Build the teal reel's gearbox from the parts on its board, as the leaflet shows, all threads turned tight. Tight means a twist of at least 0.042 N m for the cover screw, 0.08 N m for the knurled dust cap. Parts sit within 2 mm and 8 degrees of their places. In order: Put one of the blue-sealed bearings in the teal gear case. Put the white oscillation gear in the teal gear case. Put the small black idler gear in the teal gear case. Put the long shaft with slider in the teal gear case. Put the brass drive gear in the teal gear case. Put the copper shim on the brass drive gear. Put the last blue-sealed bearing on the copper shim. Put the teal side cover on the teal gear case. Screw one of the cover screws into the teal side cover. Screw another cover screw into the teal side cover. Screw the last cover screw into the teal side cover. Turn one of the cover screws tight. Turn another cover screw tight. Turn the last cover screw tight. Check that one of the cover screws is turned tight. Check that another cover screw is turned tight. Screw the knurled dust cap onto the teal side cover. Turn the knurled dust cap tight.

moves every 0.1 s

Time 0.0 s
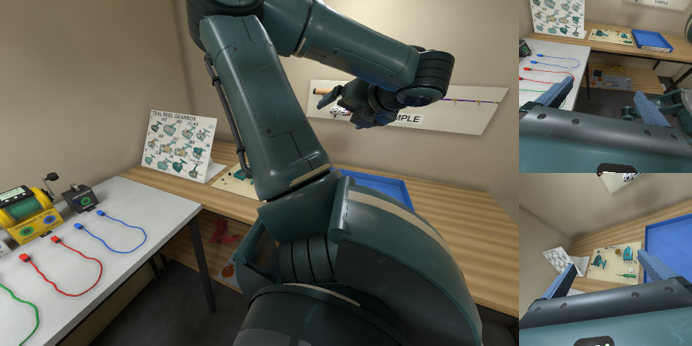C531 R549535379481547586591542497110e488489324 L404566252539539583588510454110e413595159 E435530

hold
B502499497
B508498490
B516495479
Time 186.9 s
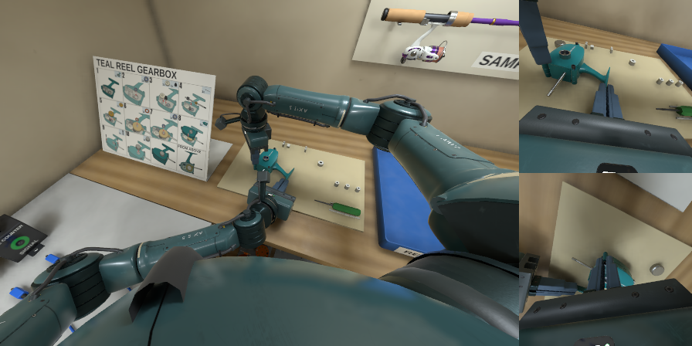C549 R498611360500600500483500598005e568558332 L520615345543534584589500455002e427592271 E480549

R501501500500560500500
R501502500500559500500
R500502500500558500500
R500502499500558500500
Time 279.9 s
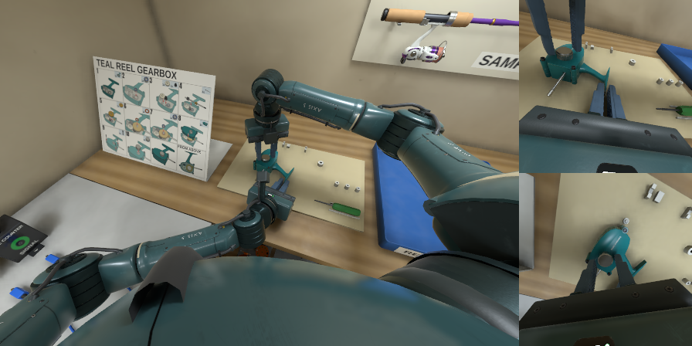C549 R507607362500600500597500525033e574561329 L520615345543534584589500455012e427592271 E480549

R502472496500500500509 L497494494500500500511
R504466490 L494489489
R507464484500500500514e511477502 L491484484500500500509
R509464480e516469501 L489478479
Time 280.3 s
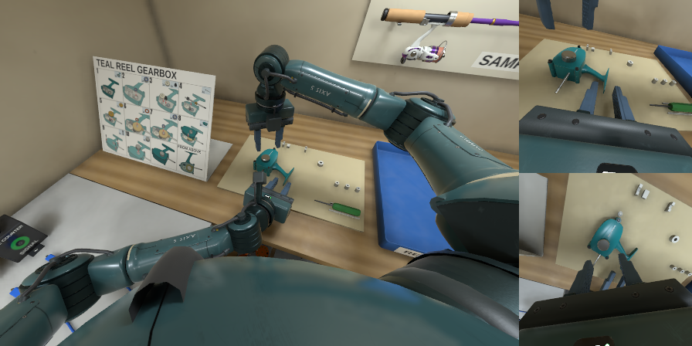C549 R509593358500600500597500525051e577554330 L517610340543534584589500454032e423591270 E480549

R510467479499500500504e517468499 L487474476500500500513
R508475483e510478499 L487471474
R505484489e506485499 L487472475500500500509
R502493495 L490478481
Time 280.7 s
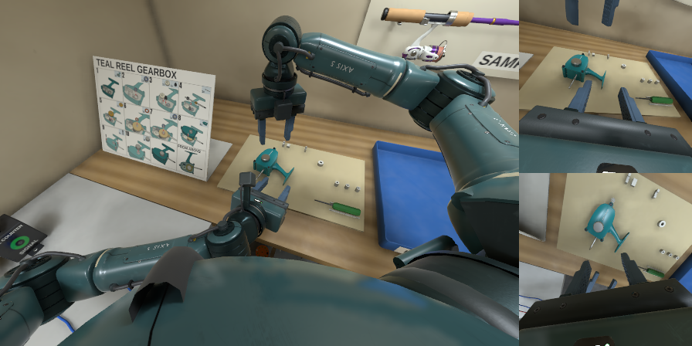C548 R512582351500600500597500525055e582544330 L513600331543534584589500454049e415589269 E480549

L493485488
L497493495
L499498499
hold
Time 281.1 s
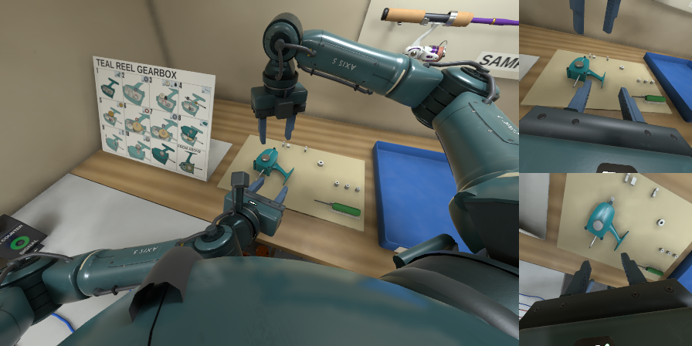C549 R512581351500600499597500525055e582543330 L510594326543534584589500454050e413588269 E480549

hold
hold
hold
hold
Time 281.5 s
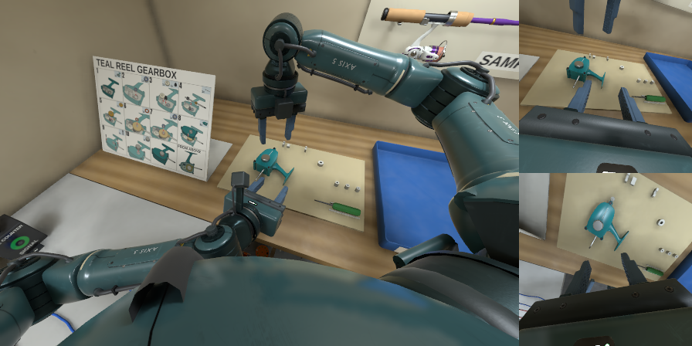C549 R512581351500600499597500525055e582543330 L510594326543534584589500454050e413588269 E480549

hold
hold
hold
hold
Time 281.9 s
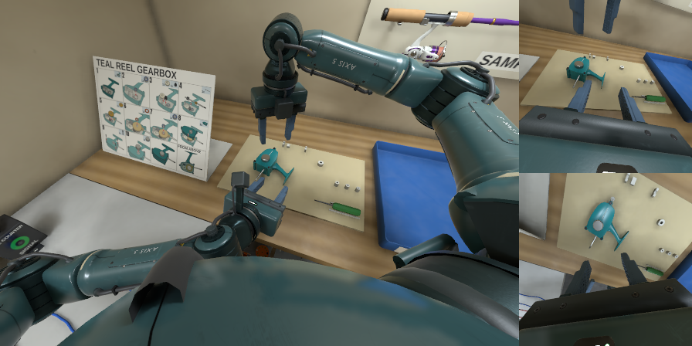C549 R512581351500600499597500525055e582543330 L510594326543534584589500454050e414588269 E480549

done
